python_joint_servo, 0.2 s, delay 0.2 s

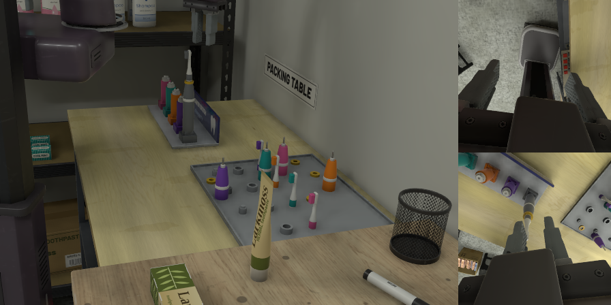R joints 40 5 33 110 2 32 -14, 302 -389 275, 2 1 -100, -46 -89 -1, 27. L joints -17 7 10 127 0 37 17, 334 104 326, 0 0 -100, 0 -100 0, 94. Torso joints 874. Base. Camera -1050 -503 549, 92 3 -39, 5 -100 5
right.servo_j([0.704, 0.082, 0.579, 1.921, 0.029, 0.551, -0.252])
right.gripper.move(0.027)
left.servo_j([-0.300, 0.123, 0.168, 2.215, 0.002, 0.638, 0.298])
left.gripper.move(0.094)
torso.move(0.874)
base.move(0.000, 0.000, 0.000)

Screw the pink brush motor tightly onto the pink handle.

right.servo_j([1.009, 0.174, 0.600, 1.853, 0.007, 0.509, -0.837])
right.gripper.move(0.040)
left.servo_j([-0.301, 0.122, 0.168, 2.215, 0.000, 0.638, 0.301])
